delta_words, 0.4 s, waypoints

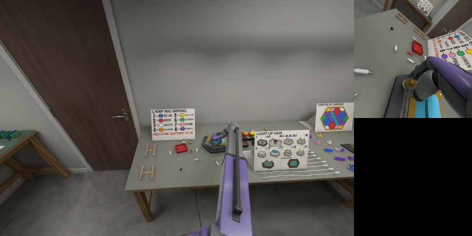R 319 765 691, 1 100 0, -99 1 15, 20, tips 15 30 122, 24 65 123, 6 66 123, -8 31 78, -18 32 70. Base. Camera 1703, 0 57 82, 100 0 0

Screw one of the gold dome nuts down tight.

R down 1 away 1 cw 24 close 17t501512495i499495498m500494497r500499496l501499496 B500500500
